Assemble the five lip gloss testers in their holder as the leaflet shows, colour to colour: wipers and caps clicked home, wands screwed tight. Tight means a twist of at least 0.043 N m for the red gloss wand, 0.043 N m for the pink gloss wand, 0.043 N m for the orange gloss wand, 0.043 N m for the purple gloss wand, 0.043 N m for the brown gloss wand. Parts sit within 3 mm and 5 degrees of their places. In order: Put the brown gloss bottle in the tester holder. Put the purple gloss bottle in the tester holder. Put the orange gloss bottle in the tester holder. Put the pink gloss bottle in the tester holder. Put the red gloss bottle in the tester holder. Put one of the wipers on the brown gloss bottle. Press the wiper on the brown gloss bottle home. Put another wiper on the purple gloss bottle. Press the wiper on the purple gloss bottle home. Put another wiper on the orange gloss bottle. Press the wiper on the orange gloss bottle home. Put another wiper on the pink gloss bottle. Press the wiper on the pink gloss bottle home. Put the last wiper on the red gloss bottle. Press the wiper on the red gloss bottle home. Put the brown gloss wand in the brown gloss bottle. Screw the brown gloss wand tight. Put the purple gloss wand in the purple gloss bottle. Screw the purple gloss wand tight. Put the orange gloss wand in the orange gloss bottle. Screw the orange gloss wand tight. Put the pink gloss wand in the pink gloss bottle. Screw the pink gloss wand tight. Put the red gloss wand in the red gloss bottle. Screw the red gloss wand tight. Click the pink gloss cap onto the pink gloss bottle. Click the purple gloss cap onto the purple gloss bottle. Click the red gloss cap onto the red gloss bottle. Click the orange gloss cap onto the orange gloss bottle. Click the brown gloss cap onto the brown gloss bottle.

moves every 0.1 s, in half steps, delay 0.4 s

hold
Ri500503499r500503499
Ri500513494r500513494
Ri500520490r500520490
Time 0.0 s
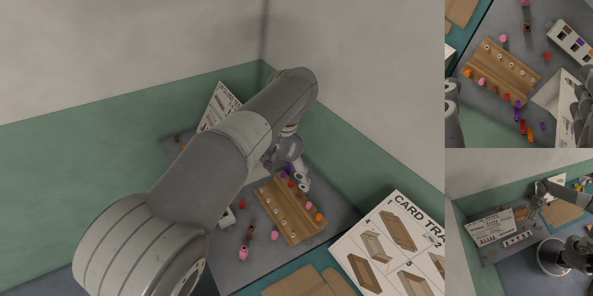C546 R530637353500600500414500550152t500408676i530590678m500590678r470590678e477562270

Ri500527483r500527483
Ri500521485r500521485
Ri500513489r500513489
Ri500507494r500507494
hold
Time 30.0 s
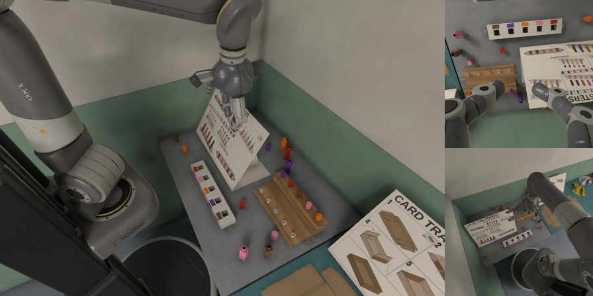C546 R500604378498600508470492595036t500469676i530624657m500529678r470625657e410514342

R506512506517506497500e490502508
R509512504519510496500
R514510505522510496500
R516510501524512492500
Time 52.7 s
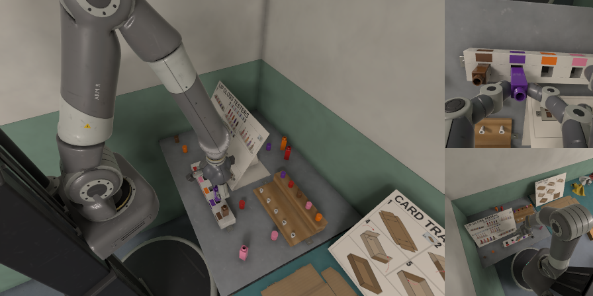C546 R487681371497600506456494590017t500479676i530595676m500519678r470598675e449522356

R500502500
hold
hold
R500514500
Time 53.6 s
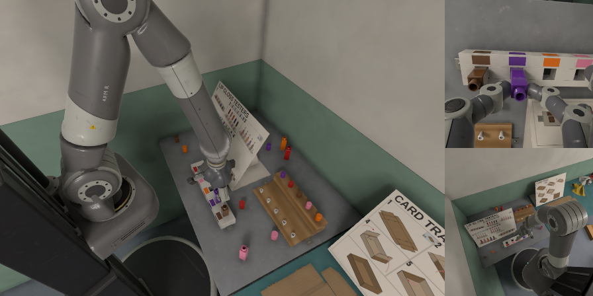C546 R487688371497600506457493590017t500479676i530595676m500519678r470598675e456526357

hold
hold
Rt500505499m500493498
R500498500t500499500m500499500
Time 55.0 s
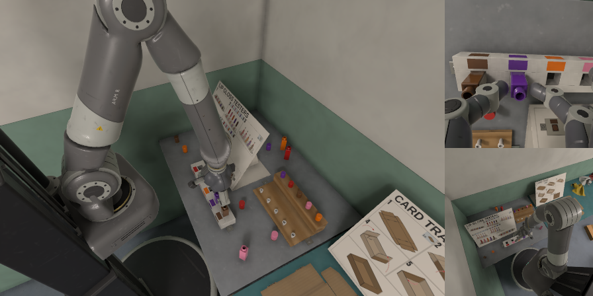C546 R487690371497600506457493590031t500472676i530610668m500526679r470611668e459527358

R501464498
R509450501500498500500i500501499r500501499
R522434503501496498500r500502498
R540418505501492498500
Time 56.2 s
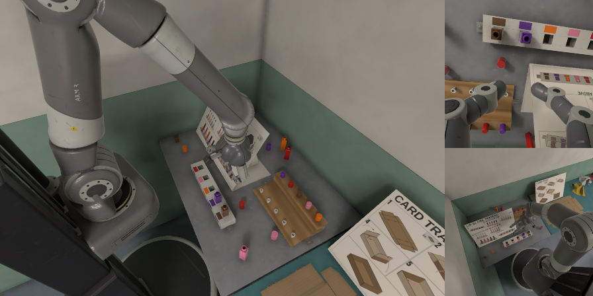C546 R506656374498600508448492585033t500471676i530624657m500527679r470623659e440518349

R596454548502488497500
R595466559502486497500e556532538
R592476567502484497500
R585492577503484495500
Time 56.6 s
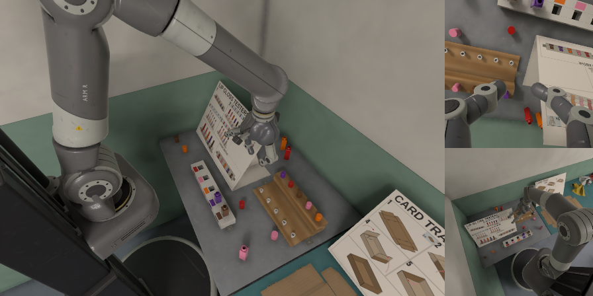C546 R526642381499600508440493580033t500471676i530624657m500527679r470623659e448521353

R577508583503484495500
R562526590503484495500
R552544595503484495500
R537560595503486495500
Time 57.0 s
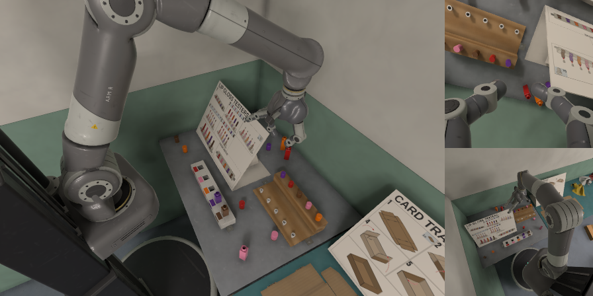C546 R546635395499600509432493573033t500471676i530624657m500527679r470623659e462530361

R526572590503488495500
R515580585503490495500
R511586580502492497500
R507592575504492498500e526564547
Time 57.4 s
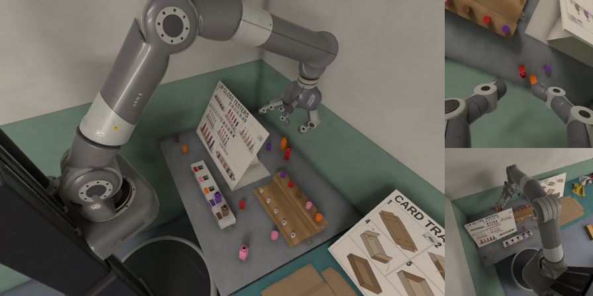C546 R559641414500599511423493564033t500471676i530624657m500527679r470623659e474543371

R503594570504494498500
R500590560502496497500
R501580549502496497500
R500564536
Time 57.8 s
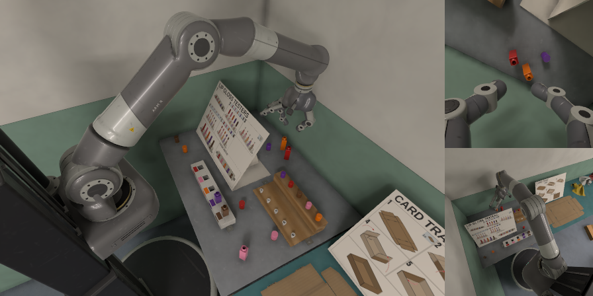C546 R563659433500599512419494558033t500471676i530624657m500527679r470623659e482557382

R500544524504498498500
R499520512
R499506502
R500502500500500500500
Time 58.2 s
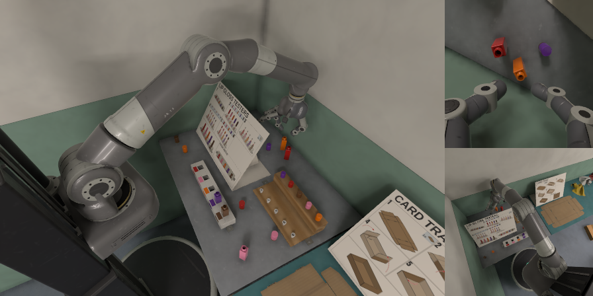C546 R563677445501599512417494555033t500471676i530624657m500527679r470623659e486570389

hold
R500500500
R499494497
R499478494502498497500
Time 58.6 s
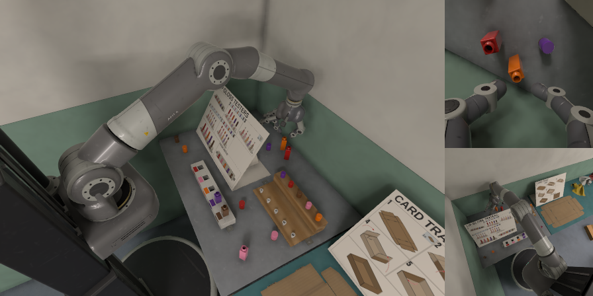C546 R563681447501599514416494554033t500471676i530624657m500527679r470623659e486572389

R498464489505494496500
R495456475509490494500
R497462462512488493500
R501480460514488493500
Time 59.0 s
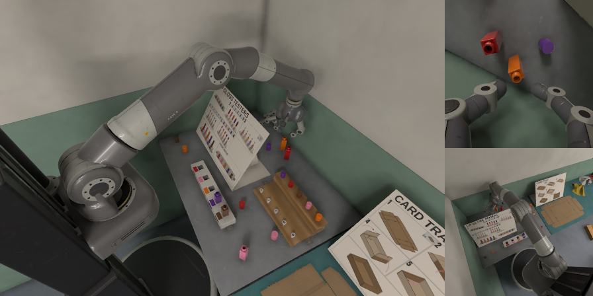C546 R563680447501599514416494554033t500471676i530624657m500527679r470623659e486570388

R505500465514486493500
R507518478513486495500
R511528495512488496500
R505536521511490495500
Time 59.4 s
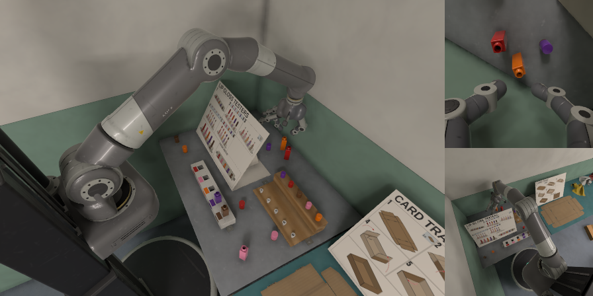C546 R562672441505598521412494547033t500471676i530624657m500527679r470623659e484558379

R500536539511492495500
R494526542507494497500
R494514534
R497504519
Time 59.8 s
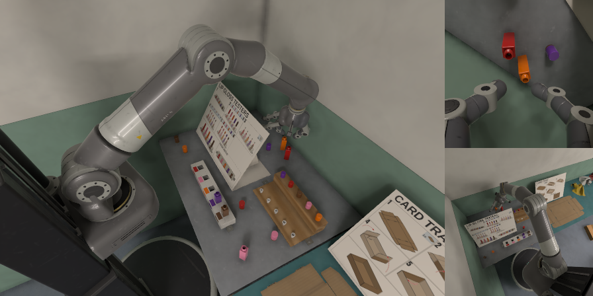C546 R564676438507595531408494538033t500471676i530624657m500527679r470623659e489560373

R497500505501500498500
R498500499
hold
R500502500
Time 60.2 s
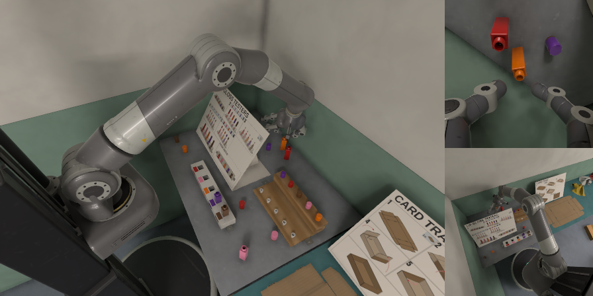C546 R563681446507593535406494534033t500471676i530624657m500527679r470623659e490563375

R500514500
R498528499
R500538500
R500540500t500502499m500497499r500502498e509524508
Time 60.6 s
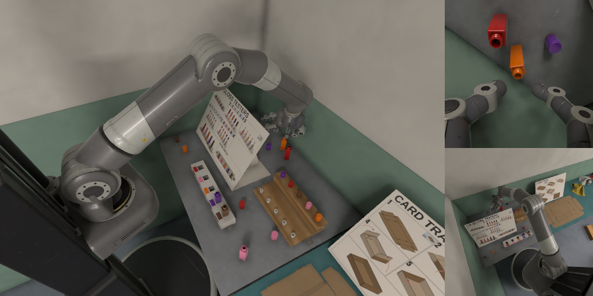C546 R563681446507593535406495534033t500471676i530624657m500527679r470623659e490563375

R500534500t500502500m500498500r500503497e507520507
R498526499t500505500m500494500r500502498e508516503
R500512500500498500500t500505500m500495500e506508499
R500504500500496500500t500505500m500494500e504504498
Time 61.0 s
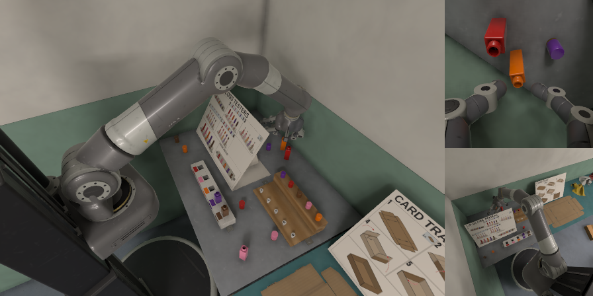C546 R563688446507593535406494534033t500471676i530624657m500527679r470623659e492567376

R500500500t500505500m500494500
R498500499500502500500t500501500m500499500
Rt500503498i500499501m500494497r500502498
R500500500500502500500t500507497i500493506m500488495r500498502
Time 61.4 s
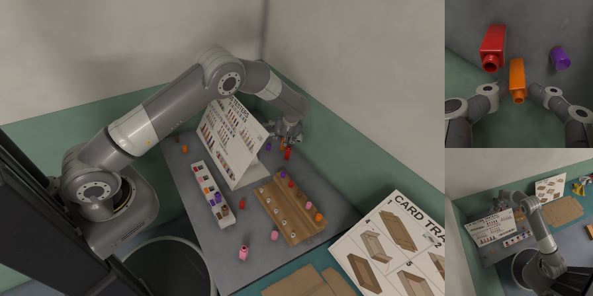C546 R563692446507593535406494533023t500475676i530624657m500522678r470622659e493570376

Rt500509497m500485494r500494505
Rt500509497i500492506r500492506
R500498500t500509497i500492506r500492506
R500490500i500492506m500486495r500494504
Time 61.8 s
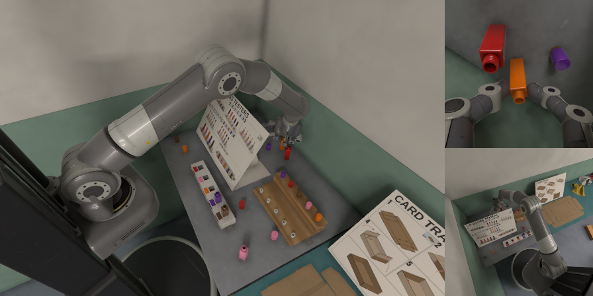C546 R563692446507593535406494533020t500477676i530624658m500520678r470621660e493569376

R500476500i500492505
R499458497i500492505
R501438496i500492505r500503498
R501416488i500492505
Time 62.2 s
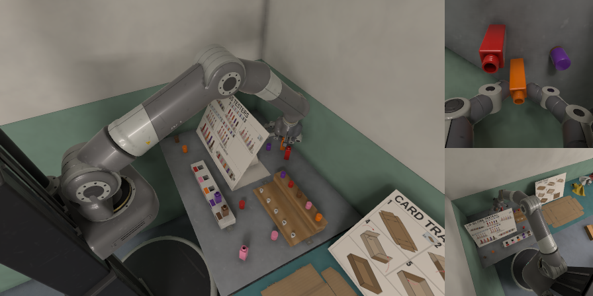C546 R563692446507593535406494534018t500478675i530614666m500519678r470609669e493569376

R501400481i500492504r500504498e469442482
R500392468e465440476
R500390457e464440468
R499394444i500497501r500499500e466442460
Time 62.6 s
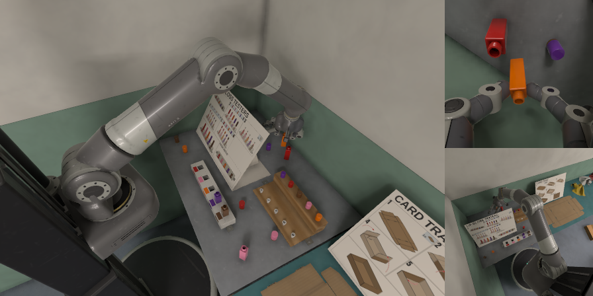C546 R563681446507593536406495534018t500478675i530604672m500519678r470605672e489561374

R497400437e466444458
R492406427r500496502e463446455
R487414419r500495503
R481424410r500494503
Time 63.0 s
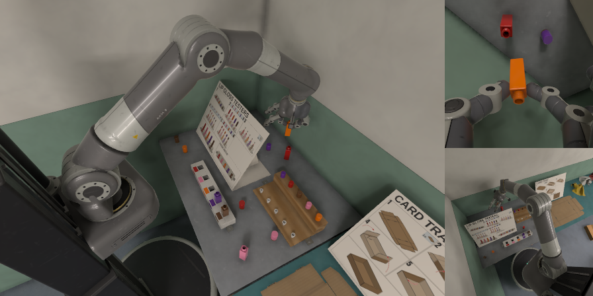C546 R563658438508593536406495534018t500478675i530597675m500519678r470607670e481547366

R473436404
R458454402
R447472406r500497501
R443492428499496502500
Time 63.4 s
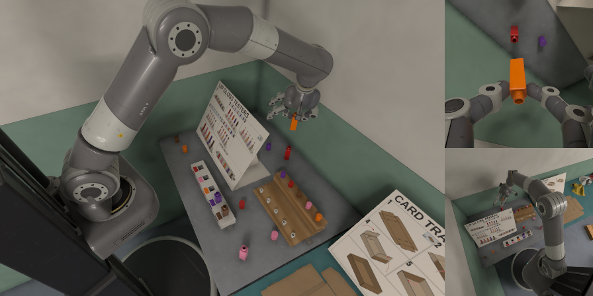C546 R561638421508593536406495534018t500478675i530595676m500519678r470603673e472535355

R445508449499494502500r500496501
R448518460499494502500e472482459
R449522468501492503500e485490447
R455522474499488502500e493496449
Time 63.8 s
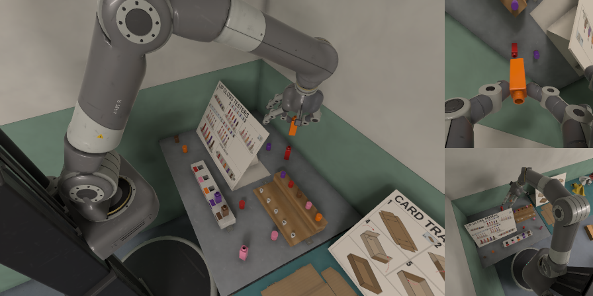C546 R552629401508593536406495534018t500478675i530595676m500519678r470597675e459525345

R455524484499486502500e498500453
R455526489499486502500e498500453
R450530485499484502500e499504451
R441540487502482501500e501506448
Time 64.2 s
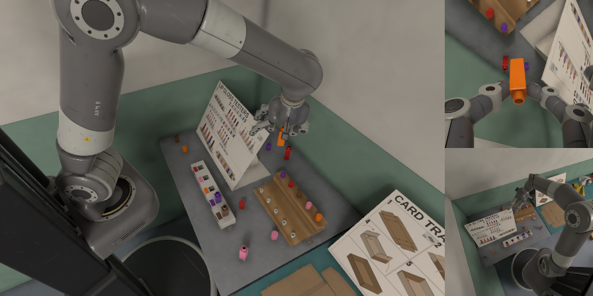C546 R539633392505593536404495527018t500478675i530595676m500519678r470594676e454522336

R433546491502480501500e504508447
R424556495499476502500e509512448
R414566495499474502500e513518448
R410574497500474500500e522526442
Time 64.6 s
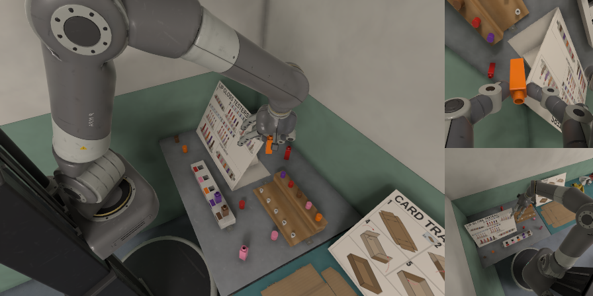C546 R530639389501593536402495517018t500478675i530595676m500519678r470594676e454523325

R410574497500476500500e532534435
R411574496500478500500e538542436
R412576494500480500500e543546444
R416572492501484503500e540540462
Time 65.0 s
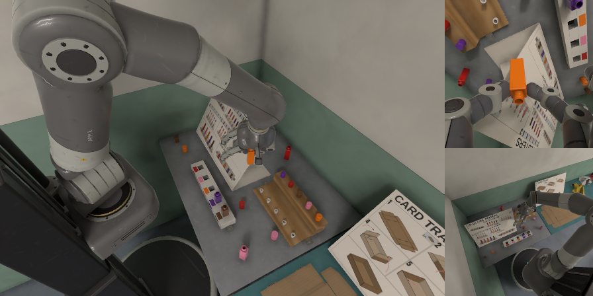C546 R512653388495593535400495498018t500478675i530595676m500519678r470594676e457527313

R425566490501488503500e533524491
R441554491500492500500e522510510
R457538493498494499500e514504515
R476520493e507500512
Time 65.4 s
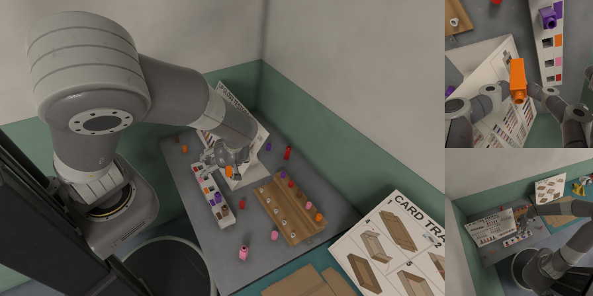C546 R492670386489593535402495482018t500478675i530595676m500519678r470594676e466536302

hold
R498500499
hold
hold
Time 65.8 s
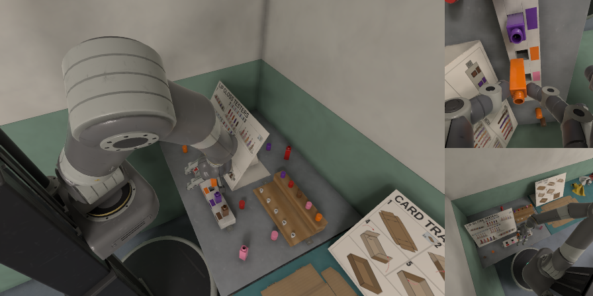C546 R480680384487593534403495476018t500478675i530595676m500519678r470594676e470538304

R500506500
R499516497502502501500
R498520499
R500518500501500498500
R500512500
